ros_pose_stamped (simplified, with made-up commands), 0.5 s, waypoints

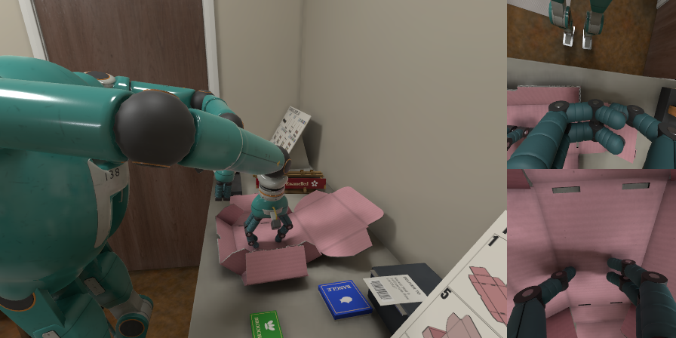R 508 -61 22, -4 21 -98, -100 -10 2, 45, tips 0 -32 146, 12 31 146, -12 30 147. L 388 53 77, -15 14 -98, -8 99 15, 0, tips 0 31 129, 12 21 97, -12 21 93. Base. Camera 430 -646 425, 8 94 -33, 100 -9 -2
right_pose: {position: {x: 0.5084, y: -0.0614, z: 0.0216}, orientation: {x: -0.735, y: 0.670, z: 0.087, w: 0.063}}
right_gripper: {position: 0.0446}
right_thumb: {thumb_x: 0.0000, thumb_y: -0.0317, thumb_z: 0.1456}
right_index: {index_x: 0.0115, index_y: 0.0305, index_z: 0.1463}
right_middle: {middle_x: -0.0115, middle_y: 0.0295, middle_z: 0.1468}
left_pose: {position: {x: 0.3879, y: 0.0531, z: 0.0765}, orientation: {x: 0.044, y: -0.994, z: -0.072, w: 0.074}}
left_gripper: {position: 0.0000}
left_thumb: {thumb_x: 0.0000, thumb_y: 0.0309, thumb_z: 0.1293}
left_index: {index_x: 0.0115, index_y: 0.0208, index_z: 0.0974}
left_middle: {middle_x: -0.0115, middle_y: 0.0215, middle_z: 0.0935}
base: {forward: 0.0000, left: 0.0000, turn_left: 0.000}

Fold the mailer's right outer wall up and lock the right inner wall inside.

right_pose: {position: {x: 0.5106, y: -0.0631, z: 0.0070}, orientation: {x: -0.736, y: 0.668, z: 0.081, w: 0.073}}
right_gripper: {position: 0.0296}
right_thumb: {thumb_x: 0.0000, thumb_y: -0.0318, thumb_z: 0.1454}
right_index: {index_x: 0.0115, index_y: 0.0216, index_z: 0.1484}
right_middle: {middle_x: -0.0115, middle_y: 0.0299, middle_z: 0.1469}
left_pose: {position: {x: 0.3835, y: 0.0546, z: 0.0737}, orientation: {x: 0.042, y: -0.993, z: -0.088, w: 0.064}}
left_thumb: {thumb_x: 0.0000, thumb_y: 0.0308, thumb_z: 0.1297}
left_index: {index_x: 0.0115, index_y: 0.0213, index_z: 0.0968}
left_middle: {middle_x: -0.0115, middle_y: 0.0212, middle_z: 0.0939}
base: {forward: 0.0001, left: -0.0001, turn_left: 0.000}
